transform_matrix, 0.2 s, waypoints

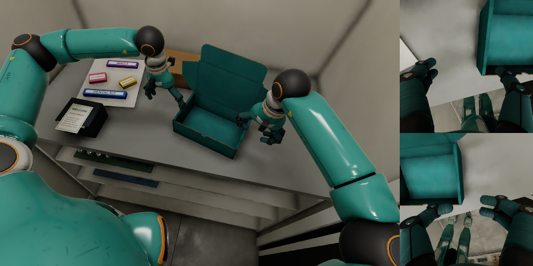R 553 -34 152, 12 12 -99, 25 -97 -8, 44, tips 0 -31 130, 12 30 131, -12 30 131. L 474 273 119, 12 -4 -99, 21 -98 6, 111, tips 0 65 146, 12 -64 147, -12 -63 147. Base. Camera 156 -113 667, 45 32 -83, 66 -75 7
right matrix: 0.961 0.247 0.122 0.553 0.233 -0.965 0.118 -0.034 0.147 -0.085 -0.985 0.152; gripper: 0.044; thumb: 0.000 -0.031 0.130; index: 0.012 0.030 0.131; middle: -0.012 0.030 0.131
left matrix: 0.970 0.213 0.118 0.474 0.219 -0.975 -0.035 0.273 0.107 0.060 -0.992 0.119; gripper: 0.111; thumb: 0.000 0.065 0.146; index: 0.012 -0.064 0.147; middle: -0.012 -0.063 0.147
base: 0.000 0.000 0.000

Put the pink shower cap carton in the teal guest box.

right matrix: 0.961 0.247 0.123 0.553 0.233 -0.965 0.118 -0.034 0.148 -0.084 -0.985 0.152
left matrix: 0.988 0.123 0.088 0.466 0.126 -0.991 -0.031 0.320 0.083 0.042 -0.996 0.114; gripper: 0.097; thumb: 0.000 0.058 0.145; index: 0.012 -0.054 0.147; middle: -0.012 -0.054 0.147
